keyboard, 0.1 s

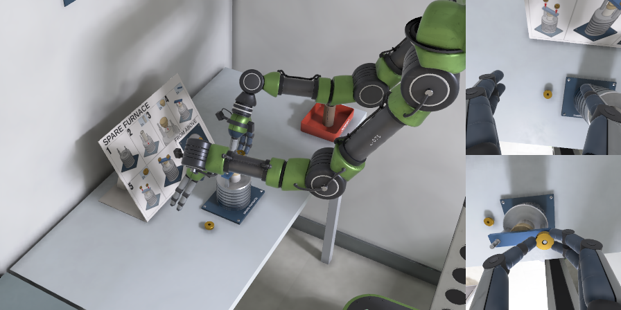R 31 1310 1552, 2 100 3, 50 -3 87, 20, tips 0 -19 144, 12 18 146, -12 19 146. L -118 1333 1406, -30 95 13, 48 4 88, 122, tips 0 70 145, 12 -69 146, -12 -69 147. Base. Camera 1484, 0 65 76, 100 -1 0

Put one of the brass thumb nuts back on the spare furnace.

R> a1 f1 x15 L> x1
